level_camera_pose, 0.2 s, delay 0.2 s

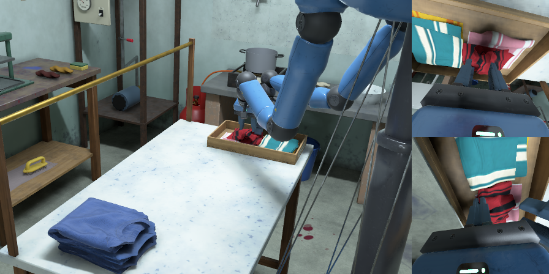R 255 720 1770, -14 96 -24, -39 -28 -88, 3. L 202 675 1709, 14 94 33, -92 0 39, 40. Base. Camera 759, 2 39 92, 100 -5 0
R564680692486596476461472412003 L550669677514594533408500539040 B500500500

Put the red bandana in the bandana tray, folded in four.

R564680692486596476461472412000 L551671678514593533408500539037
